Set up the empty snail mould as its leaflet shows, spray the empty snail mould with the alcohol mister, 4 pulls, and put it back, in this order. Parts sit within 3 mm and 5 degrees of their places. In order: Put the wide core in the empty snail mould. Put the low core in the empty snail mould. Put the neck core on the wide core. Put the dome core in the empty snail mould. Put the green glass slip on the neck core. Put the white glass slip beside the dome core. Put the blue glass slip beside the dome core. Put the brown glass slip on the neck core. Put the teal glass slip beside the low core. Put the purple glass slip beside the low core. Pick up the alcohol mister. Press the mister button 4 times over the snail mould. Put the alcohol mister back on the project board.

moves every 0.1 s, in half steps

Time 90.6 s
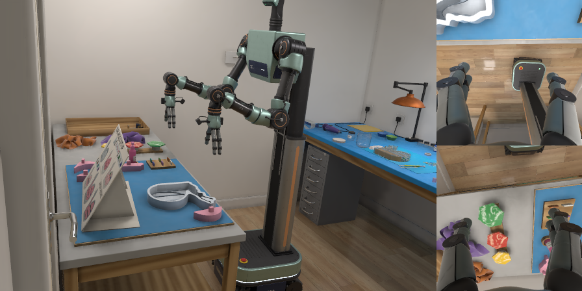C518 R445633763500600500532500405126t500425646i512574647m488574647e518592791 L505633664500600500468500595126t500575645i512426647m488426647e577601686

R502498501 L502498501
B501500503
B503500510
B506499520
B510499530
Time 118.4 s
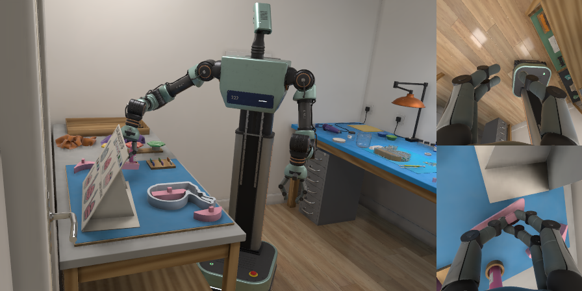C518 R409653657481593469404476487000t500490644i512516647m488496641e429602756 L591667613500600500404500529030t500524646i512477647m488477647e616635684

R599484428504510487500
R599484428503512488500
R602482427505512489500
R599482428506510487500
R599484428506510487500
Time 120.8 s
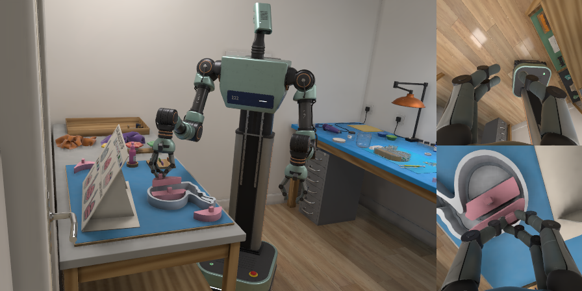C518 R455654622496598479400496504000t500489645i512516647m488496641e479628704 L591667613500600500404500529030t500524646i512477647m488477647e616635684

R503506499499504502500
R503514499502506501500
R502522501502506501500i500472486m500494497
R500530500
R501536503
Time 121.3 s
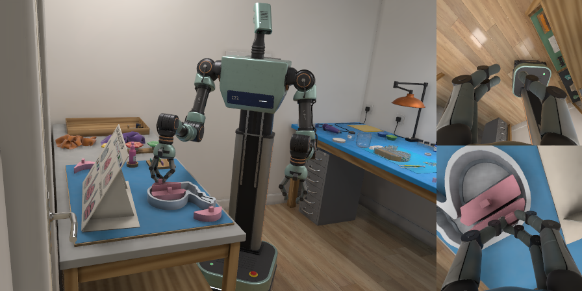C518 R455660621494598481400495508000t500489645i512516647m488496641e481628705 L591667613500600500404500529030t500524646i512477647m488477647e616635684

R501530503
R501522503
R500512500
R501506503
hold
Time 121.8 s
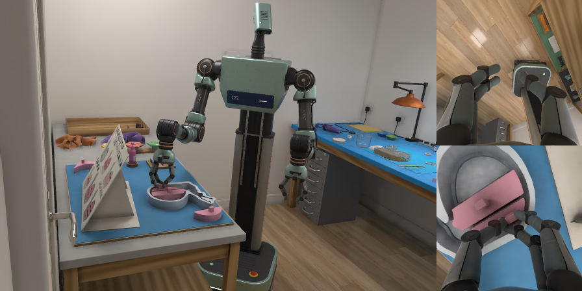C518 R455665621494598480400495508000t500489645i512516647m488496641e482629706 L591667613500600500404500529030t500524646i512477647m488477647e616635684

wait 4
R500500500t500510496i500485494m500497498
Rt500499500i500499500m500499500
Rt500499500i500501500m500502500
Rt500498500i500503500m500503500
Rt500497500i500503500m500504500
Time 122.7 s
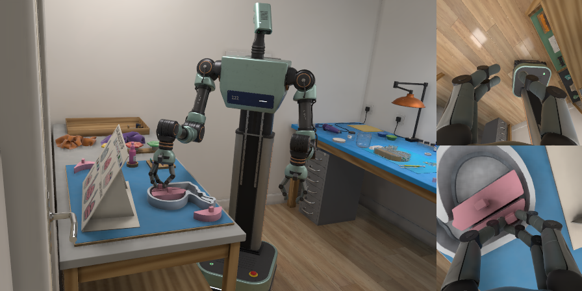C518 R455665621494598480400495508004t500487645i512518647m488497641e482629706 L591667613500600500404500529030t500524646i512477647m488477647e616635684

Rt500492500i500507500m500515503
R501494503t500484500i500511499m500525504
R501486503t500483500i500507499m500525504
R499474502t500491500i500502500m500516503
R498464504t500499500
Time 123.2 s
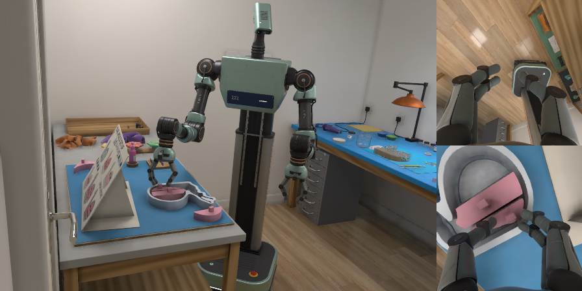C518 R455663621494598480400495508038t500470645i512527646m488523646e482629706 L591667613500600500404500529030t500524646i512477647m488477647e616635684

R491458514500498500500t500503500
R481458526502496501500
R462466546503492504500
R446476565505490504500
R431484580505488503500
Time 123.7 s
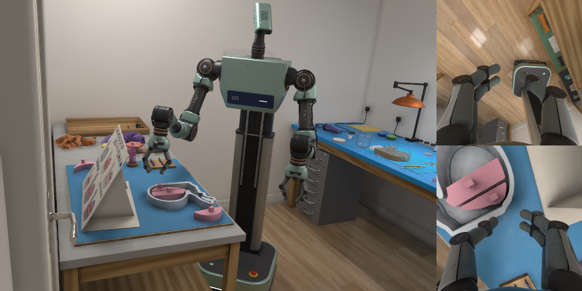C518 R448654630493598482400493503036t500473645i512526647m488525647e473629711 L591667613500600500404500529030t500524646i512477647m488477647e616635684

R420488584507484503500
R413492585507482503500
R412494577507484503500
R409494574506484505500
R406494570506482505500
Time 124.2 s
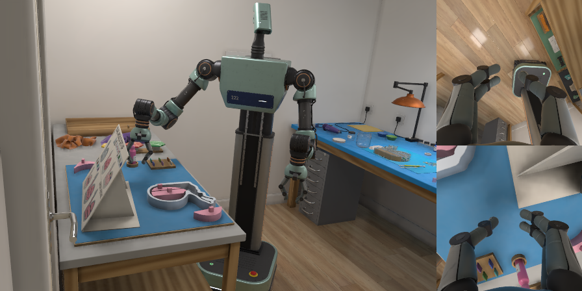C518 R422652654491599487402489485036t500473645i512526647m488525647e445620734 L591667613500600500404500529030t500524646i512477647m488477647e616635684

R402494570507482503500
R403496564507484503500
R401496559507484503500
R398496555507482503500
R393498553508480506500
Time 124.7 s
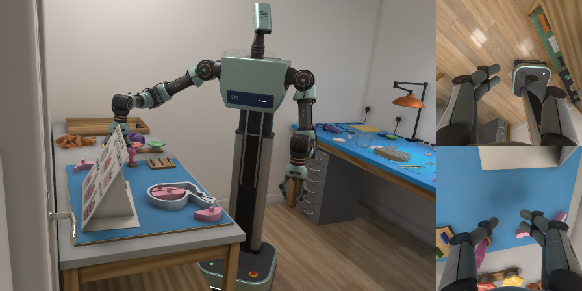C518 R397651669490599492405488470036t500473645i512526647m488525647e427599750 L591667613500600500404500529030t500524646i512477647m488477647e616635684

R391500547508482506500
R392500539507482503500
R391502532507482503500
R398508524506484505500
R409512518506484505500
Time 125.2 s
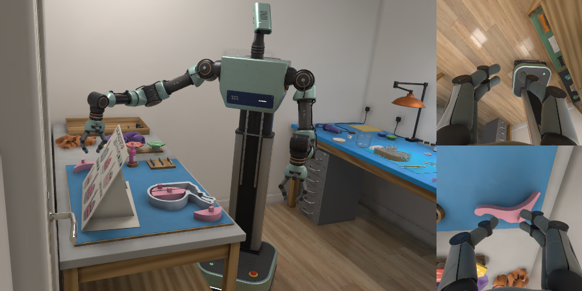C518 R364653680488599497413488452036t500473645i512526647m488525647e424595744 L591667613500600500404500529030t500524646i512477647m488477647e616635684

R435516511507488503500
R458520504505492503500
R482518500
R497512501
R502506501
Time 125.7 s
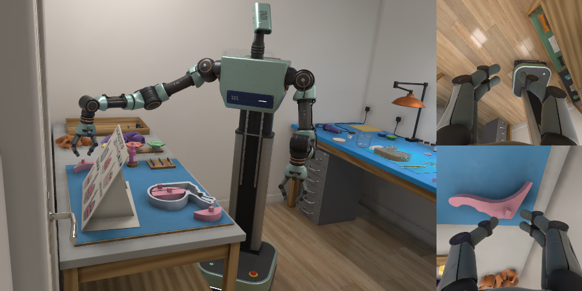C518 R356658681487599499416489448036t500473645i512526647m488525647e425597733 L591667613500600500404500529030t500524646i512477647m488477647e616635684

hold
hold
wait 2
R504496502
hold
hold
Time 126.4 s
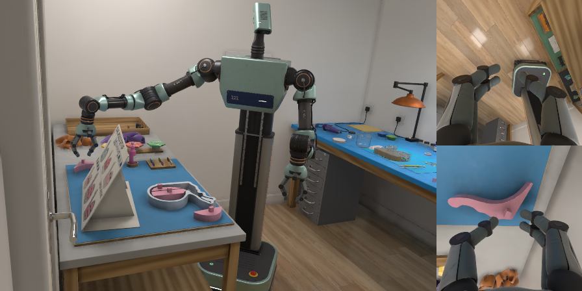C518 R356658681487599499416488448036t500473645i512526647m488525647e425597733 L591667613500600500404500529030t500524646i512477647m488477647e616635684

hold
hold
R504496502
R504496500
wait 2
R504496502
hold
R504500502t500505500i500494500m500495500
R504508502499500502500
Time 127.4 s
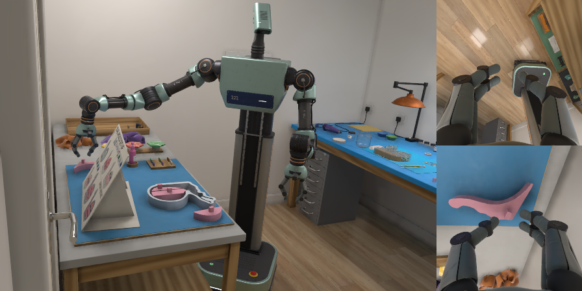C518 R356658681487599499416488448031t500475645i512523647m488523647e425597733 L591667613500600500404500529030t500524646i512477647m488477647e616635684

R504518502i500494500m500495500
R503528499t500504500i500494500m500495500
R503530499t500504500i500494500m500495500
R504522500t500504500i500494500m500495500
R504510502t500504500i500494500m500495500
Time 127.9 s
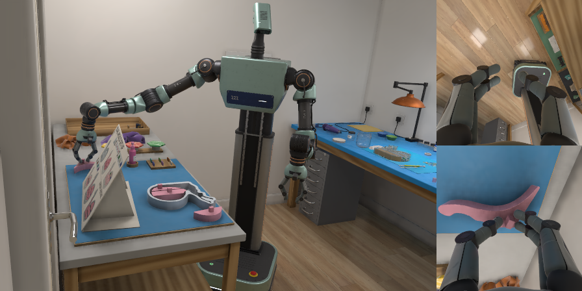C518 R356666680486599499416488448017t500481645i512515647m488516647e426599731 L591667613500600500404500529030t500524646i512477647m488477647e616635684

Rt500504500i500494500m500495500
Rt500504500i500494499m500495500
R502496501t500504500i500494499m500495500
Rt500504501i500494500m500499500
Rt500504500
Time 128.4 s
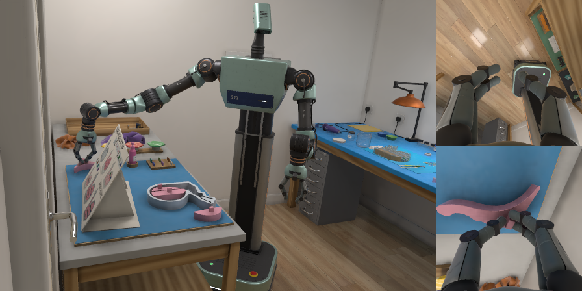C518 R356666681486599499416488448006t500487645i512507646m488512647e427599731 L591667613500600500404500529030t500524646i512477647m488477647e616635684

hold
Rt500508496i500495497m500491497
Rt500516491i500489493m500483493
Rt500516492i500489494
Rm500483493
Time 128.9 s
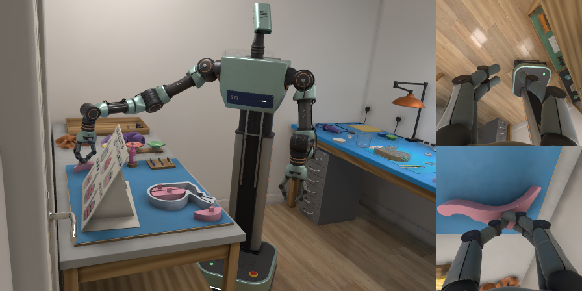C518 R356666681486599499416488448000t500491644i512499643m488511647e427599731 L591667613500600500404500529030t500524646i512477647m488477647e616635684

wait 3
R502494501
R502488501
R504476502
R503464504
R503452504
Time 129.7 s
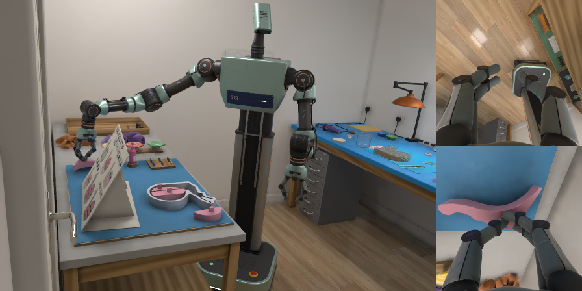C518 R356663681486599499416488448000t500491644i512498643m488511647e426598732 L591667613500600500404500529030t500524646i512477647m488477647e616635684

R504444502t500516492i500493496m500481491
R504430502t500519490i500491495m500479490
R504418502t500521489i500489494m500477489
R504412502
R504410502
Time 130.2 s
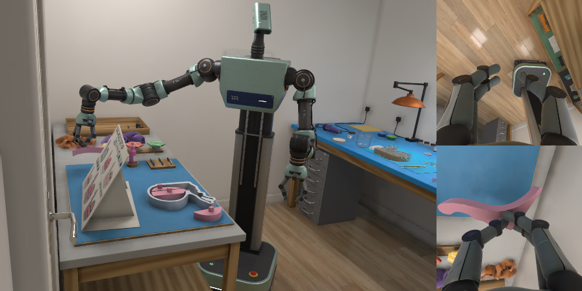C518 R356643681486599499416487448000t500491644i512497642m488511647e422592736 L591667613500600500404500529030t500524646i512477647m488477647e616635684

R504424502
R504446502
R503466504
hold
R504496502
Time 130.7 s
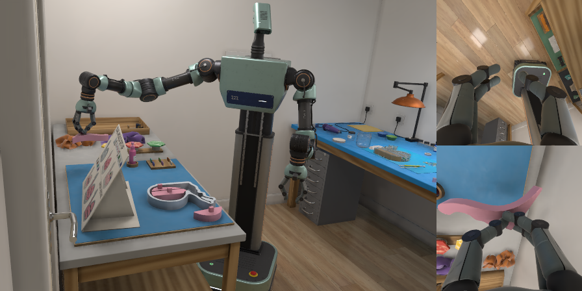C518 R356631681486599499416487448000t500491644i512497642m488511647e420588737 L591667613500600500404500529030t500524646i512477647m488477647e616635684

hold
hold
hold
R504494502 L502496501
R504484502e501492494 L502488501e498488499
R504472502e500478496 L502476501e498476499
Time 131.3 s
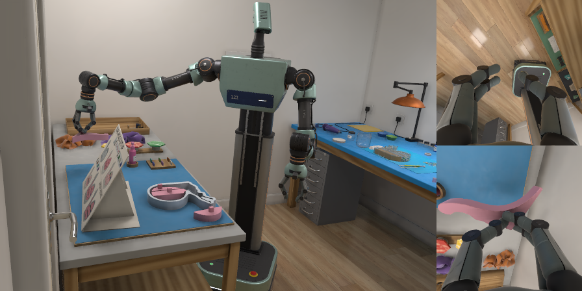C518 R356629681486599499416488448000t500491644i512497642m488511647e420587736 L591665613500600500404500529030t500524646i512477647m488477647e616634684

R503462504t500520489m500476488e502466496 L504466502e498464499
R503454504e500462496 L504456502e499460497
R504444502e501458494 L504446502e498458495
R504448502e501460494 L502452501e498458495
R504456502e500462496 L502460501e498460499
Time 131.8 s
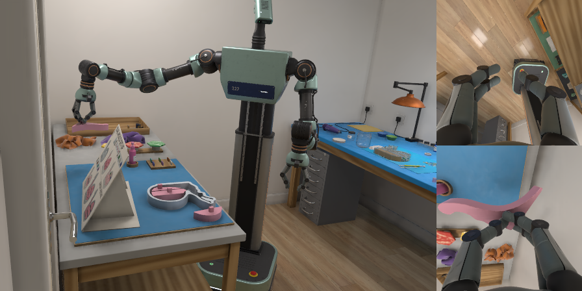C518 R356617681486599499416488448000t500491644i512497642m488511647e420576736 L591653613500600500404500529030t500524646i512477647m488477647e616623683

R504458502e502462496 L502460501e498460499
R504456502e502462496 L504458502e498460499
R504456502e502462496 L504458502e498458499
R503458504e502462496 L504460502e498460499
R503456504e500462496 L504458502e498460499
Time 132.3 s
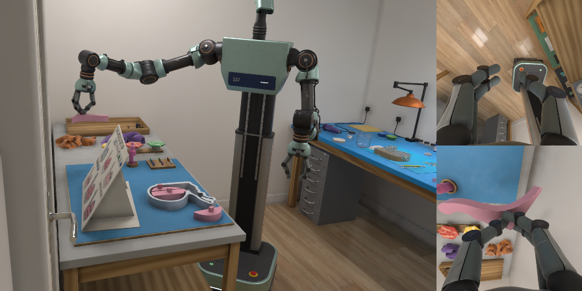C518 R356606681486599499416488448000t500491644i512497642m488511647e420565736 L591642613500600500404500529030t500524646i512477647m488477647e616612683

R504456502e502462496 L502460501e498458499
R504458502e502462496 L502462501e498458499
R504456502e500462496 L503458504e498458499
R504454502e500460496 L503456504e498460499
R504454502e500462496 L504458502e497458496
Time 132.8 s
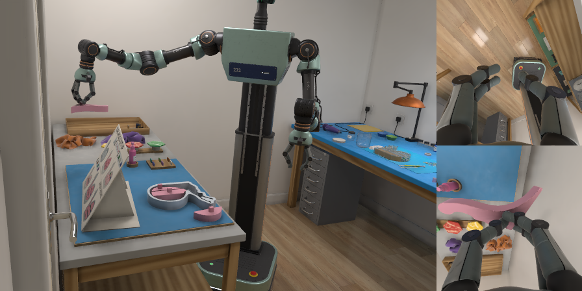C518 R356596681486599499416488448000t500491644i512497642m488511647e420554736 L591632613500600500404500529030t500524646i512477647m488477647e616601683

R504456502e502462496 L502460501e497460496
R504458502e502464496 L502462501e496460498
R504462502e502464496 L502464501e498460499
R505470503e504468497 L504472502e498462504
R505484504e504482497 L504486502e499476502
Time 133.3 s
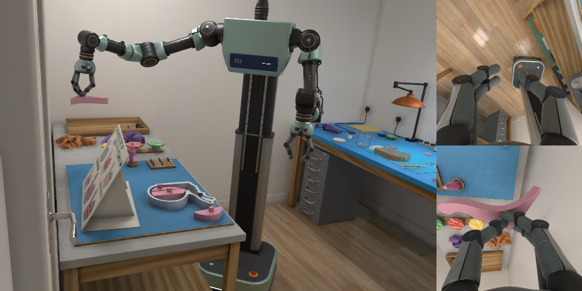C518 R356586681486599499416488448000t500491644i512497642m488511647e420544736 L591622613500600500404500529030t500524646i512477647m488477647e616591684

hold
hold
hold
Rt500519490m500475487
hold
